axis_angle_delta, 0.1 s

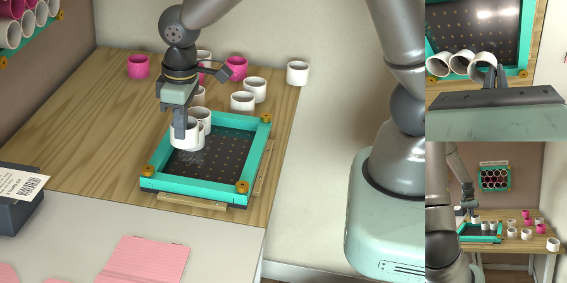R 484 46 100, -1 0 -100, 0 100 0, 4. Camera 203 1015 747, 18 -81 -55, -97 -23 3

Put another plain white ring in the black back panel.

position: 0.0 -0.1 -1.2; rotation: -0.13 -0.96 0.24 0.1; gripper: 0.0
